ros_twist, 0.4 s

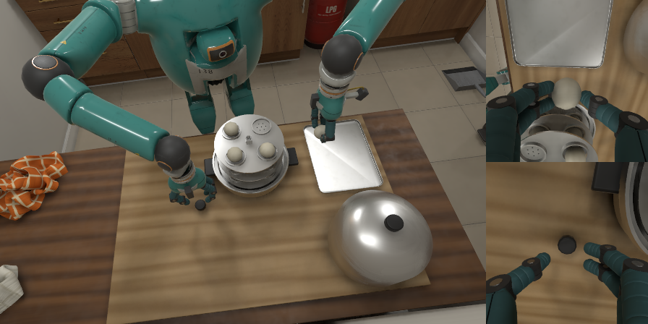R 542 -169 82, 0 0 -100, 0 100 0, 41, tips 0 -30 146, 12 29 147, -12 28 147. L 510 191 195, 0 1 -100, 98 -19 0, 30, tips 0 24 145, 12 -23 147, -12 -22 146. Base. Camera 887 -83 805, -50 8 -86, 27 96 -7

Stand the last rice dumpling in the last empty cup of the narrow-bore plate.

right_twist: {linear: {x: 0.000, y: 0.000, z: 0.000}, angular: {x: 0.00, y: 0.00, z: 0.00}}
right_gripper: {position: 0.041}
right_thumb: {thumb_x: 0.000, thumb_y: 0.000, thumb_z: 0.000}
right_index: {index_x: 0.000, index_y: 0.000, index_z: 0.000}
right_middle: {middle_x: 0.000, middle_y: 0.000, middle_z: 0.000}
left_twist: {linear: {x: -0.112, y: -0.176, z: 0.053}, angular: {x: -0.02, y: -0.01, z: 0.00}}
left_gripper: {position: 0.015}
left_thumb: {thumb_x: 0.000, thumb_y: 0.000, thumb_z: 0.000}
left_index: {index_x: 0.000, index_y: 0.000, index_z: 0.000}
left_middle: {middle_x: 0.000, middle_y: 0.000, middle_z: 0.000}
cmd_vel: {linear: {x: 0.000, y: 0.000}, angular: {z: 0.000}}
